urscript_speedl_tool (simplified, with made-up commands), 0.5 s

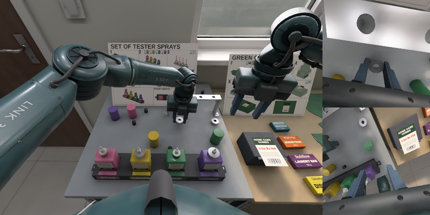R 234 286 273, 0 100 -1, 97 -1 -25, 49. L 79 464 395, 0 100 1, 100 0 -9, 32. Base. Head 0 45. Camera 509, 0 70 71, 100 0 0

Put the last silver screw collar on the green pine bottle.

right: speedl(in_tool([0.201, -0.032, 0.002, 0.00, 0.01, -0.59]), a=5)
right: rq_move(142)
left: speedl(in_tool([-0.127, -0.146, -0.106, -0.01, -0.01, -0.84]), a=5)
left: rq_move(254)
set_base([0.000, 0.000, 0.000])
set_head([0.00, 0.00])
